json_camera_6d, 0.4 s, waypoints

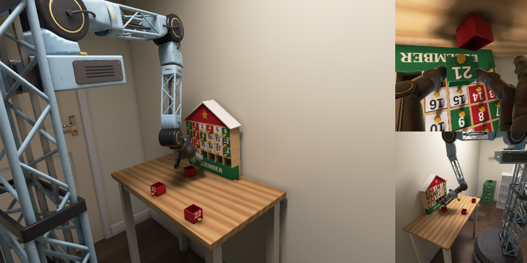R -20 143 1283, 35 42 84, -85 -22 47, 46, tips 0 -36 176, 30 99 175, 0 33 177, -30 98 175. Camera 562, -7 -97 -25
{"arm": {"position": [-0.020, 0.143, 1.283], "rotation": [-0.386, 0.878, -0.282, -0.853, -0.224, 0.471], "gripper": 0.046, "thumb": [0.000, -0.036, 0.176], "index": [0.030, 0.099, 0.175], "middle": [0.000, 0.033, 0.177], "ring": [-0.030, 0.098, 0.175]}}

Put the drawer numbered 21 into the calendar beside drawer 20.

{"arm": {"position": [-0.007, 0.135, 1.313], "rotation": [-0.378, 0.880, -0.287, -0.859, -0.218, 0.462], "gripper": 0.031, "thumb": [0.000, -0.024, 0.173], "index": [0.030, 0.099, 0.175], "middle": [0.000, 0.015, 0.173], "ring": [-0.030, 0.098, 0.175]}}
